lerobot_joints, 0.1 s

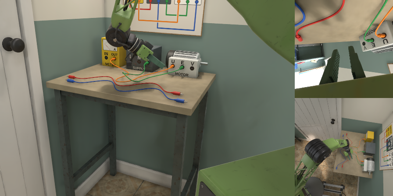R joints -10 51 97 126 -69 -32, 861 -45 85, -15 -79 -59, 98 -19 0, 24. Torso joints 653. Base. Camera -90 436 336, 86 -37 -35, -39 -92 3
{"j1.pos": -9.9, "j2.pos": 50.9, "j3.pos": 96.9, "j4.pos": 126.4, "j5.pos": -69.5, "j6.pos": -32.0, "grip.pos": 23, "t1.pos": 653.0, "forward.pos": 0.0, "left.pos": 0.0, "turn_left.pos": 0.0}

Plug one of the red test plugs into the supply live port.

{"j1.pos": -9.5, "j2.pos": 51.1, "j3.pos": 97.5, "j4.pos": 133.5, "j5.pos": -72.9, "j6.pos": -28.4, "grip.pos": 23, "t1.pos": 653.0, "forward.pos": 0.0, "left.pos": 0.0, "turn_left.pos": 0.0}
